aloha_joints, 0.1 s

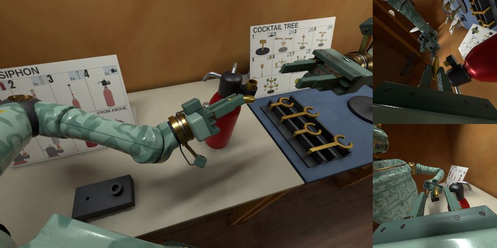R joints 83 43 -78 72 -43 105 -122, 481 -135 1195, -42 91 0, 91 42 -1, 46. L joints 69 41 -95 131 114 51 130, 424 -23 1150, 61 -76 24, 72 41 -56, 17. Torso joints 366. Base. Camera 131 18 1398, 62 15 -77, 24 -97 0
[1.208, 0.708, -1.654, 2.293, 1.987, 0.895, 2.277, 0.15, 1.452, 0.747, -1.358, 1.248, -0.751, 1.840, -2.137, 0.42, 0.366, 0.000, 0.000, 0.000]

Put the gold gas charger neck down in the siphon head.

[1.198, 0.584, -1.571, 2.244, 2.052, 0.999, 2.315, 0.01, 1.451, 0.747, -1.358, 1.249, -0.750, 1.838, -2.137, 0.42, 0.366, 0.000, 0.000, 0.000]
